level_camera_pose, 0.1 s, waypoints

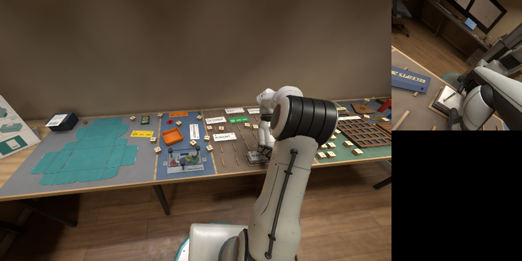R 376 633 470, 0 100 0, 9 0 -100, 30, tips 23 31 158, 23 102 160, 9 64 89, -15 61 80, -32 59 72. Base. Camera 1433, 0 69 72, 100 0 0
R594658367500600500509500400030t500500500i500500500m500500500r500500500l500500500 B500500500

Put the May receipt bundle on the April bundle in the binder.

R594657368500600500510500400033t497498504i499502503m500499504r500499504l500500502 B500501500
